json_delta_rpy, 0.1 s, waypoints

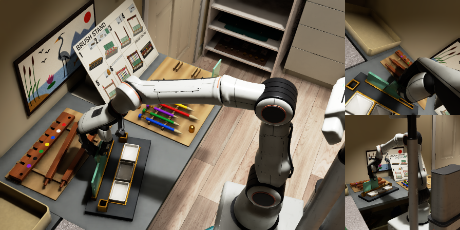R 621 23 1025, -9 2 -100, 99 10 -8, 1, tips 21 55 176, 33 77 178, 9 78 178, -15 61 79, -31 60 72. Base. Camera 222 838 2159, 13 -67 -73, -96 -26 7

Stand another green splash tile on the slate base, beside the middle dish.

{"arm": {"position": {"x": -14.5, "y": 1.1, "z": -10.2}, "rotation": {"roll": -0.9, "pitch": -6.4, "yaw": 0.0}, "grip": 0.00, "thumb": {"thumb_x": 3.0, "thumb_y": 26.8, "thumb_z": -10.3}, "index": {"index_x": -3.1, "index_y": -15.2, "index_z": -6.1}, "middle": {"middle_x": -1.3, "middle_y": -13.9, "middle_z": -7.0}, "ring": {"ring_x": -0.3, "ring_y": 0.5, "ring_z": -0.4}, "little": {"little_x": 1.1, "little_y": -1.0, "little_z": 0.6}}, "base": {"forward": 0.4, "left": 0.4, "turn_left": 0.0}}
